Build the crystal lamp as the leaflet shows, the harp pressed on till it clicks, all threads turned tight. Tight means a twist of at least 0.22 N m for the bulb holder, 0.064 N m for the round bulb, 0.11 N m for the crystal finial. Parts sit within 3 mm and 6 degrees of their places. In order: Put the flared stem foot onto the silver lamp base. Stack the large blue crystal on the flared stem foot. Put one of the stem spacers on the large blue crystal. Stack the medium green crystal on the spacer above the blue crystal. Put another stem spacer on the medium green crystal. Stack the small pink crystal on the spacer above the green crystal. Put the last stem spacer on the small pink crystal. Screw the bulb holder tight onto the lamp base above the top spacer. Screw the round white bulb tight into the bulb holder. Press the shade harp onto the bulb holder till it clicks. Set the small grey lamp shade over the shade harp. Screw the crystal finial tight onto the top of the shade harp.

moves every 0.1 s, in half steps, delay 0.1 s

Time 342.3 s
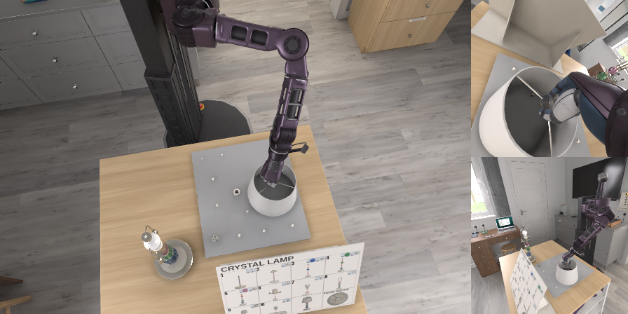C565 R525781360499600500464500407009t513523604i513554604m506537556r492534550l482533545e536691431

R496446502
R490422496499498498500
R480410487e481408473
R466404475500496500500e470404464
R456404466e462408464
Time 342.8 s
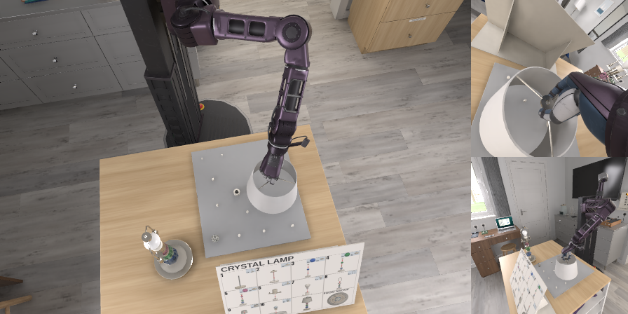C565 R524766359500600500465500406009t513523604i513554604m506537555r492534550l482534545e534676429

R449404460500496500500e454412460
R447408459500496500500e448418463
R443410456500494500500e447428465
R441412455e447436470
R443414454500496500500e446444474
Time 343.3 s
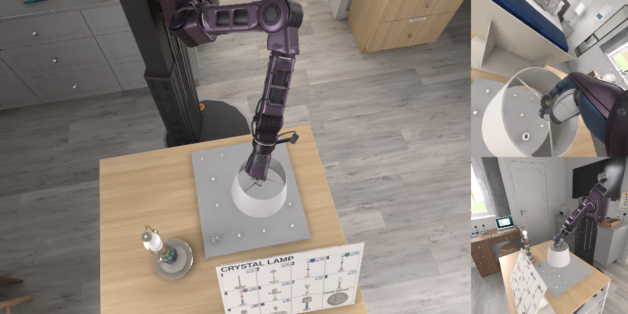C565 R511743348500600500469500405009t513523604i513554604m506537555r492534550l482534545e522653420

R443412454498496501500e446448479
R442412459499496503500e448454482
R440412459501496502500e448460484
R440412459500496500500e456468488
R439412462500496500500e461474488
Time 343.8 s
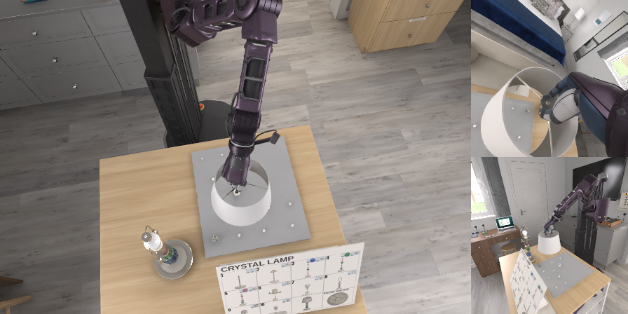C565 R496720336500600500473500404009t513523604i513554604m506537555r492534550l482534545e507639415

R440410464498496501500e462478487
R440412464498496501500e464484485
R438414465500496500500e466490479
R434416464500496500500e463494472
R428422460498496501500e458500465
